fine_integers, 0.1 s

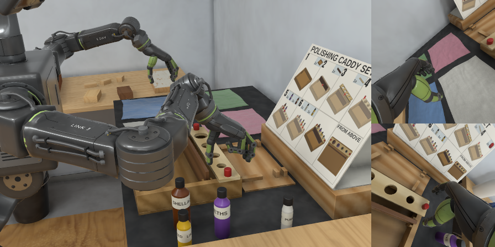R 518 -147 122, -2 -1 -100, 100 -2 -2, 83, tips 15 -1 125, 23 96 126, 6 98 125, -10 40 66, -21 39 59. L 440 407 189, -1 0 -100, -100 0 1, 65, tips 15 -7 124, 21 -87 125, 4 -87 125, -13 -87 122, -28 -90 109. Base. Camera 244 -988 591, 18 91 -39, 98 -21 -5
51789,-14661,12158,-22433,-21908,361,8336,1491,-141,12452,2335,9599,12570,598,9790,12499,-975,4042,6596,-2115,3853,5938,44034,40730,18940,22162,-22187,-25,6532,1516,-692,12406,2119,-8712,12517,381,-8735,12516,-1299,-8731,12154,-2807,-8954,10915,0,0,0

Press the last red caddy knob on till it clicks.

51828,-14646,12062,-22432,-21908,358,6383,1491,959,12452,2335,8499,12570,598,8490,12499,-978,4047,6593,-2086,3855,5919,44057,40722,18930,22172,-22196,-26,6521,1521,-661,12397,2118,-8746,12516,383,-8729,12515,-1296,-8750,12154,-2802,-8952,10920,8,-4,0
